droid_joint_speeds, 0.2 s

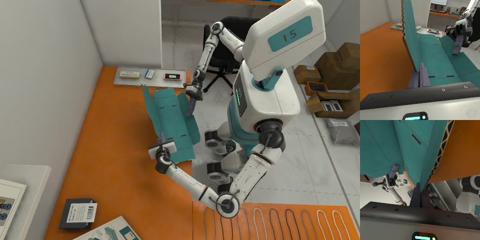R joints 89 66 -129 127 17 9 -10, 357 -58 815, 22 89 -40, -65 -17 -74, 3. L joints 57 50 -66 90 -59 53 -50, 515 86 833, 10 -85 -52, -94 -25 23, 2. Torso joints 268. Base. Camera 461 603 1793, -4 -54 -84, -100 -1 5

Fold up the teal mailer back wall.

[-0.02, -0.18, 0.03, -0.02, 0.19, -0.22, 0.22, 1.00, -0.13, 0.14, 0.01, 0.35, -0.36, -0.38, -0.37, 1.00, 0.000, 0.000, 0.000, 0.00]
